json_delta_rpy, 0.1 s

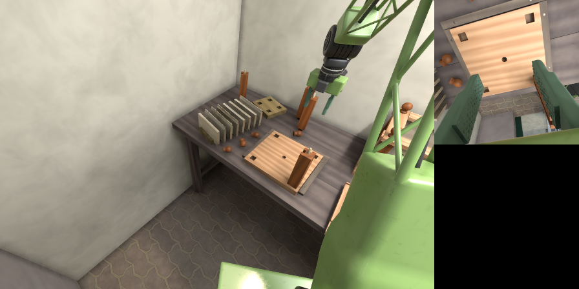R 712 -56 272, 0 0 -100, -55 -84 0, 62. Base. Camera 20 208 723, 69 12 -71, 17 -99 0

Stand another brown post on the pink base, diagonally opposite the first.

{"arm": {"position": {"x": 23.6, "y": -3.9, "z": -2.7}}}
